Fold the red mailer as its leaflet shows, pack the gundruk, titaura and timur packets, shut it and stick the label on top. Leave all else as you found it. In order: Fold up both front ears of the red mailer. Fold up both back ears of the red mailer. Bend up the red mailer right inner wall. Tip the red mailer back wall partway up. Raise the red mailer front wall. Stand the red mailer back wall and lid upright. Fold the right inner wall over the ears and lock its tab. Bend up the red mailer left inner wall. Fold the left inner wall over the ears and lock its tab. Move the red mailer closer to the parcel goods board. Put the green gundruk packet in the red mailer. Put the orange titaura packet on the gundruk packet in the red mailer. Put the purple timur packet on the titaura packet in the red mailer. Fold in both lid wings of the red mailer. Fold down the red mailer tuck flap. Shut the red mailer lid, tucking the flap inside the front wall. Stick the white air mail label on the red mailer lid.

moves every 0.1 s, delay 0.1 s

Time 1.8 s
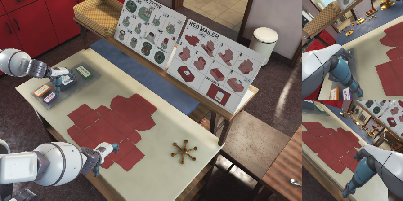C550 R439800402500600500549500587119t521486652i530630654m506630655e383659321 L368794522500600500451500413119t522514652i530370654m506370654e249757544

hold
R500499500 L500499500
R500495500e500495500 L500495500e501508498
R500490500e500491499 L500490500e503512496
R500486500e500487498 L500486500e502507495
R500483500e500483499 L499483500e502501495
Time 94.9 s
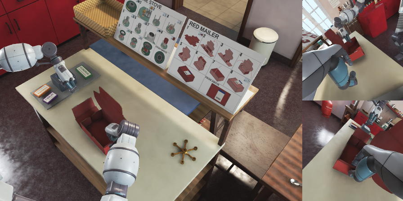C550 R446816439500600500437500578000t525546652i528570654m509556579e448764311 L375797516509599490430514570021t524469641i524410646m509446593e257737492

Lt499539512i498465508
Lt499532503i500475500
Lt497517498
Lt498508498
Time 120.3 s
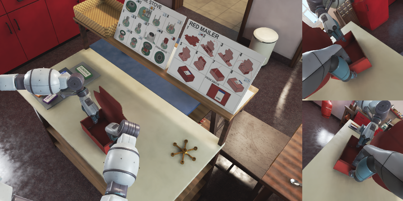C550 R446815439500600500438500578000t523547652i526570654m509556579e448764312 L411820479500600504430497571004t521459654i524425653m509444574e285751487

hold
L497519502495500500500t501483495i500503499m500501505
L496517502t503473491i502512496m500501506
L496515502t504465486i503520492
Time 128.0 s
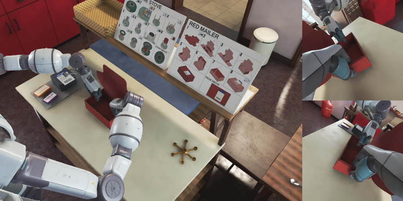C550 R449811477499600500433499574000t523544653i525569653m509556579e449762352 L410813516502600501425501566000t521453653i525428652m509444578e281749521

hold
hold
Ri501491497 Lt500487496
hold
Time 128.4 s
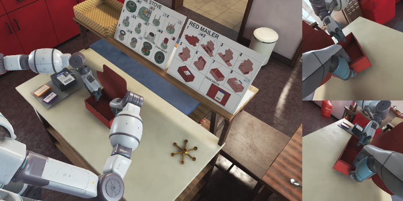C550 R449812478499600500433500574000t523544653i525569653m509556579e449762352 L410814516502600501425501566000t521453653i525428652m509444578e281749521

hold
R501504501 L501505501
R502508501 L502510501
R502511501 L503513500
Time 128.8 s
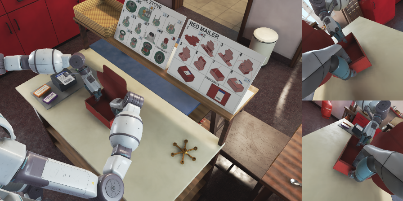C550 R449814478499600500433500574000t523544653i525569654m509556579e449762352 L411816516502600501425501566000t521453653i525428652m509444578e282750521

R502510500t502508497i501493497 L502511500t501491497i501505499
Rt500503499i500498499 L501506500t500497499i500502499
R499501501501499500500t500499500i500501500 L499502500499500500500t501500500i500499500
R499499501501498500500 L499501501t501500500
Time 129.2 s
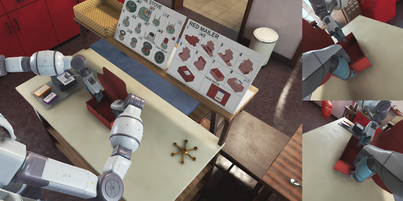C550 R450815478499600501432499573000t522543653i525570654m509556579e449763352 L411818516502600501425501566000t520454654i525427652m509444578e283751520

R500498501t501499500i500501500 L499500501498500501500t501500500i500499500
R500498501500499500500i500501500 L499499501t501501500i500499500
R500496500501498501500t500498500i499503500 L499495502t500503500i499497500
R502483499503499502500t500492500i499508501m500499503 L498479502497500498500t500509499i498490501m500500503
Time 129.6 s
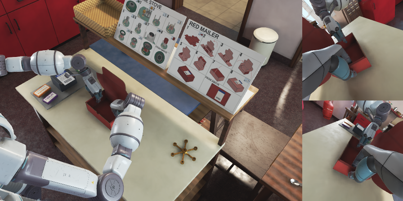C550 R449814478499600502430498572002t523542653i525572654m509556579e449763353 L411817517502600499425502566001t521456654i524425653m509444578e283751520

R505470499504500504500t499489500i498512501m500500505 L497462502496500496500t500514499i498487501m500500507
R505463498502500502500t499491500m499499510 L495455503t500512500i498489502m500499508
R505463495499498500500t499500500i500501500 L491458504500501501500t500505500i499496501m499500507
R513461487498489498500t499500500i499501500m500501505 L473469510501502503500t500503500i499496500m499501506e478479512
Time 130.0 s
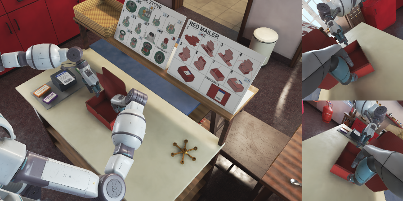C550 R451799477496600505430494571016t522532653i523583655m508554588e452759351 L408799518505600497426506567020t521468653i522412655m509444587e278745524

R522458480498480498500t499497500i499504500m500500503 L453481515502504503500t500505500i499494500m500502505e461478510
R524456478499475498500m500500503 L445488523502505502500t500509500i499491500m500501504e456479507
R523458480500473498500 L448491531501505502500t500508500e463480505
R521466489503472498500m500500502 L464496545500504502500i500497500
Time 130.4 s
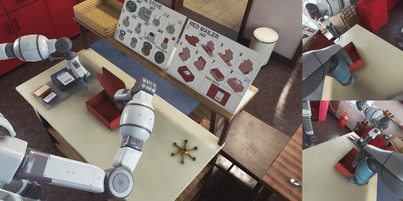C550 R461781469499600504410497543021t521530653i522586655m509555591e461747354 L387793527502600500430501571030t521475653i521404655m508446592e261736527

R519476499507471499500 L479504556i500501500m500500501
R516486508510472500500 L491509562499501501500
R513490514512473500500m500500501 L497510564500501500500i500503500
R510493517514473500500e508481522 L499509564500502500500
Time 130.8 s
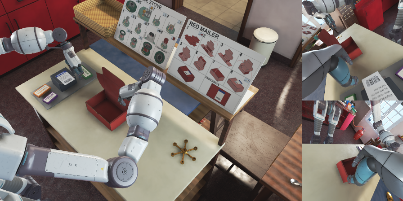C550 R468772473494598521400495496021t521529653i522587655m509555593e464742364 L381795556502600498432502573032t521477653i521405655m508446593e265734529

R508495518515474501500e509478521 L498510563
R510495518515475501500e509477521 L498509563
R509499517513476501500e508478521 L499510557501501501500
R506498511508485500500e506485513 L500506536
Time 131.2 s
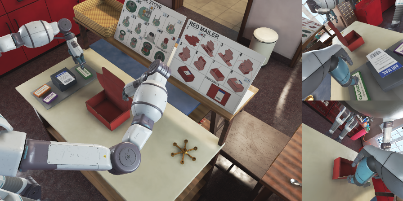C550 R471771480482592535407496463021t521529653i522587655m509555593e468732373 L380799579502600497433503574031t521478653i521406655m509446593e282732532

R502499505e502494504
L499501501
L499499499
hold
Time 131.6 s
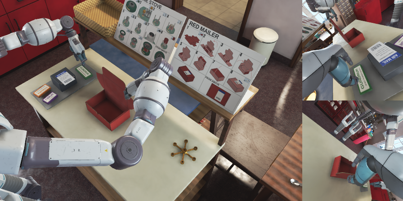C550 R472770481481591537409498459021t521529653i522587655m509555593e468730374 L380799583501600498433502575031t521478653i521406655m509446593e285731532

L500502500500500500500
hold
R501501501
hold
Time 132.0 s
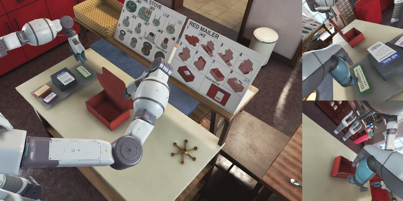C550 R472771481481591537409498459021t521529653i522587655m509555593e468730374 L380799583501600498433502575031t521478653i521406655m509446593e284731532

hold
hold
hold
Lt501502501i500496500m500500501
Lt500518502i501481498m499496512
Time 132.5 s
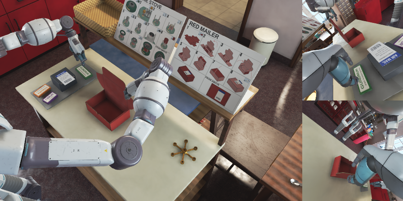C550 R472771481481591537409498459021t521529653i522587655m509555593e468730374 L380799583501600498433502575031t521478653i521406655m509446593e284731532

Lt499539497i502459491m497466541
Lt499552486i506449483m497427543
Lt501548477i508457480m498405524
Lt501530480i506476486m500426500
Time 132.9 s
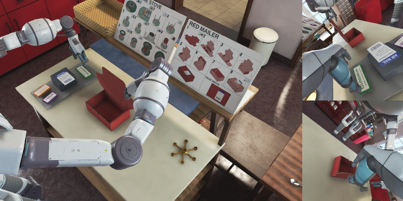C550 R472771481481591537409498459021t521529653i522587655m509555593e468730374 L380799583501600498433502575119t520522648i525360643m505397639e284731532

Li503487491
Lm500487494
Lt501502496
hold
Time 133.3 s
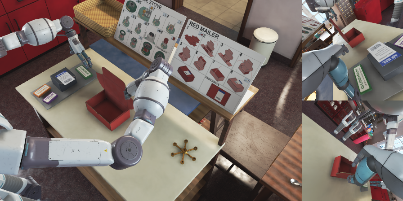C550 R472771481481591537409498459021t521529653i522587655m509555593e468730374 L380799583501600498433502575119t521543631i530341631m506341632e284731532

L500507501t500497502i500504504m500503504
L500518502t500494507i500508507m500507508
L500527502t500490510i500511510m500510510
L500528502t500489509i500511510m500512510
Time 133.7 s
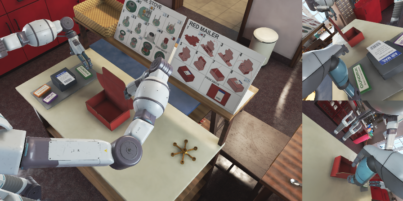C550 R472771481481591537409498459021t521529653i522587655m509555593e468730374 L380804583501600498433502575119t521540635i530346636m505345637e287734531

L500527502t500490507i500505505m500506505
L500528501t500499501i500505504m500506504
L500526499t500501499i500503502
L500520499e507503497
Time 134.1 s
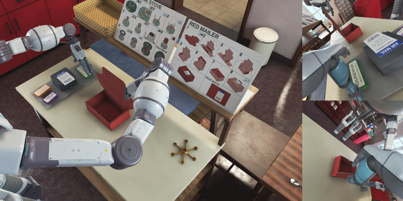C550 R472771481481591537409498459021t521529653i522587655m509555593e468730374 L380817584501600498433502575119t521531642i530354644m506354645e293738529

L500515500t500496502i500505503m500504503
L500511501t500492505
L499509499t500500501i500503501m500501500
Lt500506497i500501501m500501501
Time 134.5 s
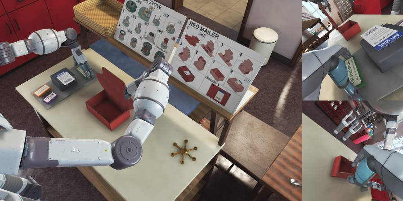C550 R472771481481591536409498459021t521529653i522587655m509555593e468730374 L380823584501600498433502575119t521527645i529359647m506359648e295738528

Lt500504497
Lt500497501m500501501
L500500500t500495502i500504502m500504502
Lt500495503i500506504m500505504
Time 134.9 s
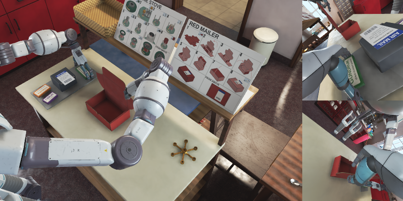C550 R472771481481591537409498459021t521529653i522587655m509555593e468730374 L380823584501600498433502575119t521528644i529360648m506360649e295738528

Lt500495503m500505503
Li501506503m500505503
Lt500496502i500507503m500507503
Lt500496502i500507503
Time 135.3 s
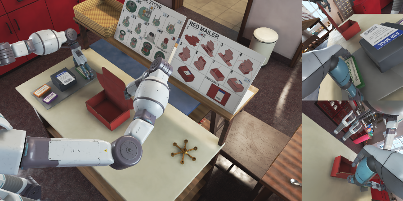C550 R472771481481591537409498459021t521529653i522587655m509555593e468730374 L380823584502600498433502575119t521523646i530367652m506364652e295738528

R500500500 Lt500496502m500507502
Lt500496503i500501500m500507501
Lt500501499i500499499
hold
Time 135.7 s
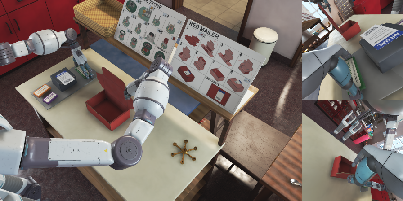C550 R472771481481591537409498459021t521529653i522587655m509555593e468730374 L380823584502600498433503575119t521521648i530370653m506368653e295738528

hold
Li500498499m500504501
Lt500501499
hold
Lt501500500m500499500
Lt500495502i500503501m500501500
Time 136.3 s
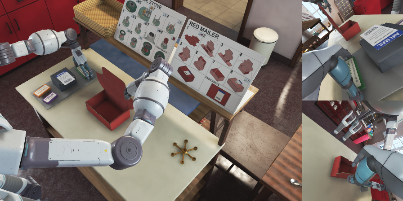C550 R472771481481591537409498459021t521529653i522587655m509555593e468730374 L380823584502600498433503575119t521522646i530367652m506368653e295738528

Lt500492504i500506502m500503501
Lt500492503i500506502m500504501
Lt500494502
Lt500493502i500505502m500505501
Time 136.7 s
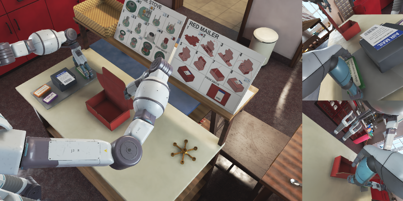C550 R472771481481591537409498459021t521529653i522587655m509555593e468730374 L380823584502600498433503575119t521516649i530370652m506368653e295738528

Li500506502m500506501
Li500507502
Li499508503
hold
hold
